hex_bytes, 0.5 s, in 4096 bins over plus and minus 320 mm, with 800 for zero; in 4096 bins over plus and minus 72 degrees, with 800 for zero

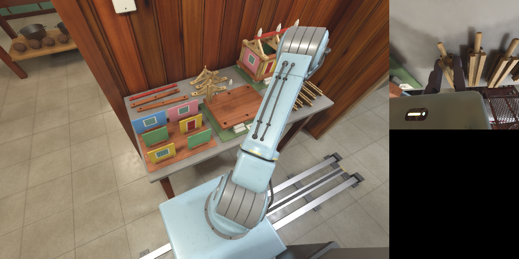R 447 605 626, -1 100 1, 87 0 50, 21. Base. Camera 611, 0 81 58, 100 0 0

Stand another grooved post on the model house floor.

8A772E61E7E7A1C818FED800800800
